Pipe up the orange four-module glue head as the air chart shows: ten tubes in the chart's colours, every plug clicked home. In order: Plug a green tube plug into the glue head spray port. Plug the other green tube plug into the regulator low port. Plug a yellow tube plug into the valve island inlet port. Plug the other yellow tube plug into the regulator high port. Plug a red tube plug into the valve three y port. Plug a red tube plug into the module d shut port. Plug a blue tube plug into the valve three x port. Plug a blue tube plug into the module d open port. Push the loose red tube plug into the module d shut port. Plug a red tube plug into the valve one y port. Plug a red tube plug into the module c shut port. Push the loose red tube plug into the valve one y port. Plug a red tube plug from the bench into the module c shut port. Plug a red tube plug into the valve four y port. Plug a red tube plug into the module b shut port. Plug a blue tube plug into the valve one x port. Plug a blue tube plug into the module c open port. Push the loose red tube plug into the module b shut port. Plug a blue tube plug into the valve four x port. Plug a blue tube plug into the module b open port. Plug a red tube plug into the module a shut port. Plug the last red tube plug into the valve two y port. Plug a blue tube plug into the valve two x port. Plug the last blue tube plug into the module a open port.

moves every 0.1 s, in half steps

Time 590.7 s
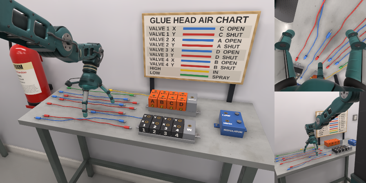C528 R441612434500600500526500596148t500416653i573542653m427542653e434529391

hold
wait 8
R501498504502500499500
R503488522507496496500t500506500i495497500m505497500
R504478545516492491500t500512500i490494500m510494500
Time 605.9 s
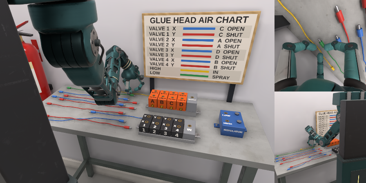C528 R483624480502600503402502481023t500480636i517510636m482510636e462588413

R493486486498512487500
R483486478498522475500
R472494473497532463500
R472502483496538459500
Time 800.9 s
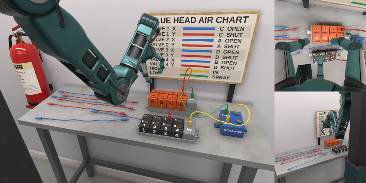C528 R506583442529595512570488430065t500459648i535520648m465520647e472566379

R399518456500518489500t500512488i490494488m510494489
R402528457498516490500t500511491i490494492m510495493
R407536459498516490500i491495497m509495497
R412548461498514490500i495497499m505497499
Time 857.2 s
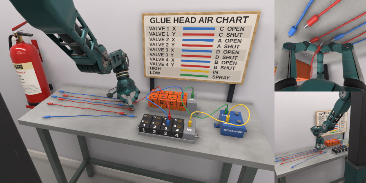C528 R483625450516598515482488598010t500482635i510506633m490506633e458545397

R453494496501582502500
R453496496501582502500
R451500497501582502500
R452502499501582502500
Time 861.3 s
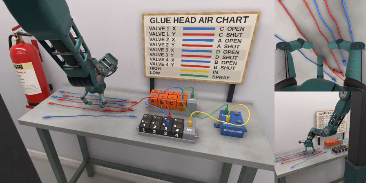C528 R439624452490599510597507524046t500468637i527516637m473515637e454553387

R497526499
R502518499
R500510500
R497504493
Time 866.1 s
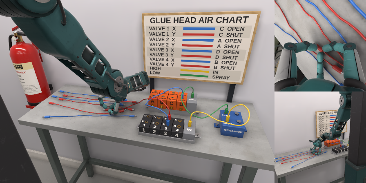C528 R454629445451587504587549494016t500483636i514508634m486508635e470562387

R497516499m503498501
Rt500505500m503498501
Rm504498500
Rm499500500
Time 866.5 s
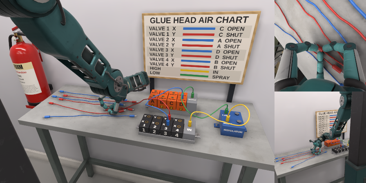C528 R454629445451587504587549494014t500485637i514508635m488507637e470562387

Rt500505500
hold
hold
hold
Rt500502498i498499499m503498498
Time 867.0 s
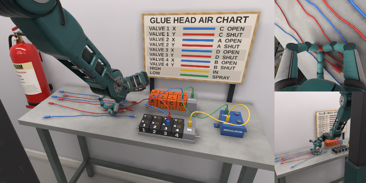C528 R453629445451587504587549494014t500486637i514508635m487507636e470562387

Rt500505496i495497497m507496496
R498516501t500508495i492495495m510494493
hold
hold
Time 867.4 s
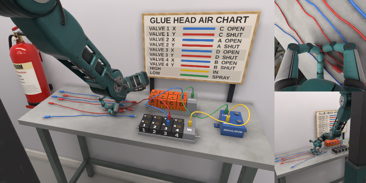C528 R453629445451587504587549494009t500492632i514508634m487507635e470562387

hold
R498508501i491495495
R497502499t500498502i494496497m507496496
Rt500490504i501500500m499500499
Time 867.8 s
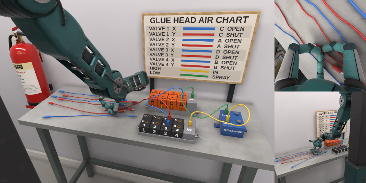C528 R453629445452588504587548494009t500492632i514508635m487507636e470563387

Rt500485505i505503502m494503501
Rt500487503i506504502m493504500
Ri507504503m492504502
Ri507504503m493504502
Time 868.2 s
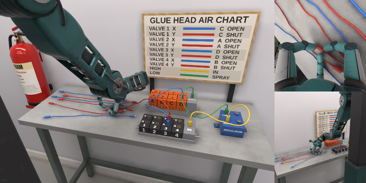C528 R453629444451587503587549494024t500478636i516509635m482510635e469563386

Ri507504503
R501504502i507504503m495503502
R503502501500500500500
R508492499i506504503
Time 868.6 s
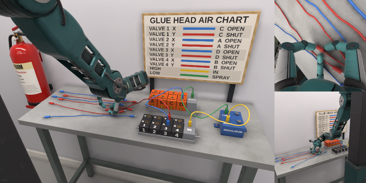C528 R453628445452587504587549494029t500478636i520512636m479512636e469563386

R514480498i505503503
R519472499
R517470499i498499499m502499500
R510480498i496498498m503498499
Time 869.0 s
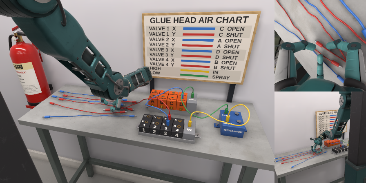C528 R457623445451587504587549494033t500478636i523513638m478513637e470564385

hold
hold
hold
R492512501500492500500t500501500i498499500m502499500
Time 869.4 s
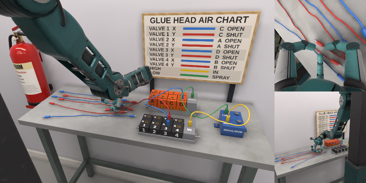C528 R457623444451587503587549494029t500478636i520512637m480512636e470564385

R485524500500484500500t500504500i496498500m504498500
R482528499500486500500
R487526499t500501499i497498498m503499498
R491522499t500500501i499499500m501499500
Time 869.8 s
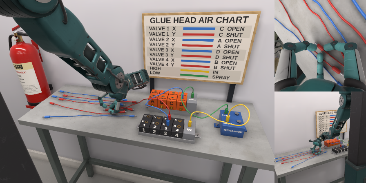C528 R454628444451587500587549501021t500481636i516509636m484509636e471560390

R496516500t500500499i498499499m502499499
R497514497t500503499i495497498m505497498
R495516498t500504500i497498501m503498501
Rt500504501
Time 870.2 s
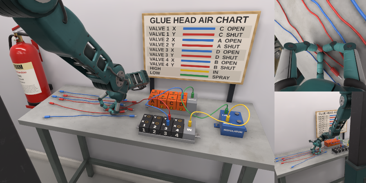C528 R454629445452588501588548501015t500483636i514508635m487507635e471559391

Rt500503501i502501501m502499502
Rt500504500i503501501m503498501
Rt500504500m503498501
Rm499501501
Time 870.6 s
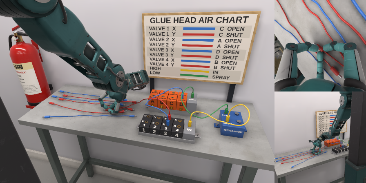C528 R454629445452588501588548501013t500486636i515509635m489507636e471559391

Rt500504500
hold
Rt500503501
Rt500503501
hold
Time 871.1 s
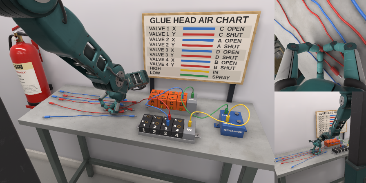C528 R453629445451587501587549501012t500488635i515509635m488507636e471559391

R497514497497500499500t500503501
hold
hold
hold
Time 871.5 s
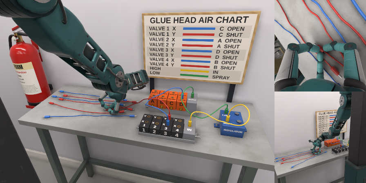C528 R453629445452588501588548501011t500490635i515509635m488507636e471560391

Rt500502502
hold
Rt500499501i499499500m502499499
R497512497t500498501i499500500m501500499
R497504497t500496501m501500500
R496502495t500490502i503502501m495503501
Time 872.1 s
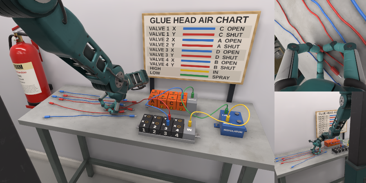C528 R453629445452588501588548501012t500489635i515509635m488507635e470560390

Rt500489502i504503501m493504501
R498502496i505503501m492505501
Rm492505501
R499502498i505503502m493504502
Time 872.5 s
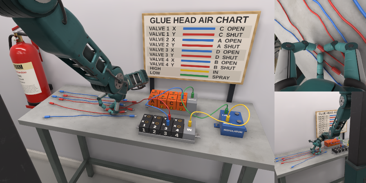C528 R453628444452588500588548501025t500478637i517510635m482510635e470561390

hold
R504496500
R511484500i504502502
R517472499
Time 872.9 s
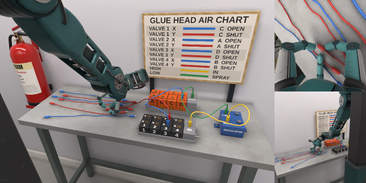C528 R454627444452588500588548501031t500478637i521512637m478513637e470561389

R520468500i500500501m501499500
R513476499i498499500m503498500
Ri497498499
R500498500i498499499
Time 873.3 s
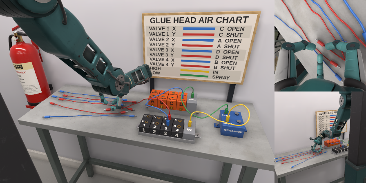C528 R457622444452588500588548501030t500478637i521512637m480512637e471561388

hold
hold
R502494499
R502480499e500482500
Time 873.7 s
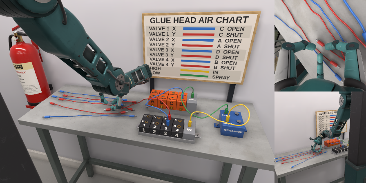C528 R457622444452588500588548501028t500478637i520511637m480511637e471561388

R500464500e500464500
R498452501e500454500
R499452498e499456498
R499460498e501454502
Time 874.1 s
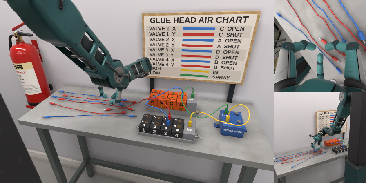C528 R457613444452588500588548501028t500478637i520511637m480511637e471553388

R499474498e502462504
R500490500e502480504
Re501498502
hold
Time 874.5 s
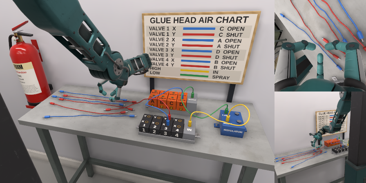C528 R457610444452588500588548501028t500478637i520511637m480511637e471548388

hold
hold
R500496500496500502500
R500492500
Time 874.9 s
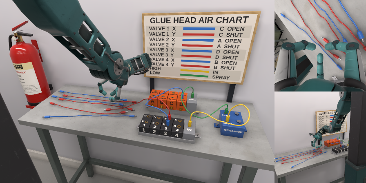C528 R457610444451587499587549500028t500478637i520511637m480511637e471548389

R500492500510500494500
R497494499525498483500t500497500i502501500m498501500
R494488496531494472500t500496500i503502500m497502500
R490482496532488463500
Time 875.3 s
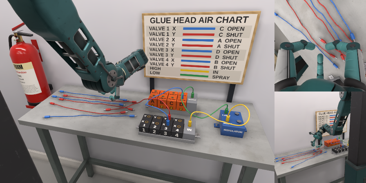C528 R457608444461592510592538508032t500475637i521512637m479512637e467554381

R485498495526480452500
R481524497515476448500
R481560501497474451500
R486582504484474461500
